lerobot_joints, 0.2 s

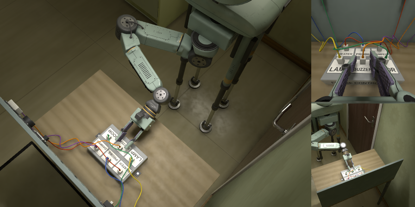R joints 69 100 -89 141 -152 74 91, 761 -6 76, 93 -6 -36, -7 -100 0, 36. Torso joints 523. Camera 1004 316 1250, -35 -25 -90, -63 77 3
{"j1.pos": 69.1, "j2.pos": 100.0, "j3.pos": -88.6, "j4.pos": 140.7, "j5.pos": -152.3, "j6.pos": 73.8, "j7.pos": 90.9, "grip.pos": 30, "t1.pos": 522.5}

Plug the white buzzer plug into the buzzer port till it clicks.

{"j1.pos": 71.5, "j2.pos": 104.2, "j3.pos": -78.8, "j4.pos": 142.3, "j5.pos": -135.1, "j6.pos": 75.4, "j7.pos": 87.3, "grip.pos": 45, "t1.pos": 522.6}
